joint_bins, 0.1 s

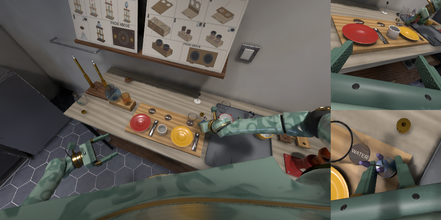R joints 46 53 -102 94 10 -41 -78, 411 -297 50, 57 8 -82, 13 -99 0, 32. L joints -8 31 -11 77 143 -72 93, 344 216 119, 41 -89 -19, -89 -43 12, 110. Torso joints 548. Base. Camera 88 -13 725, 56 -10 -82, -17 -98 0

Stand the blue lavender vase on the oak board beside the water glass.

128 128 128 128 128 128 128 110 128 128 128 128 128 128 128 255 128 128 128 128
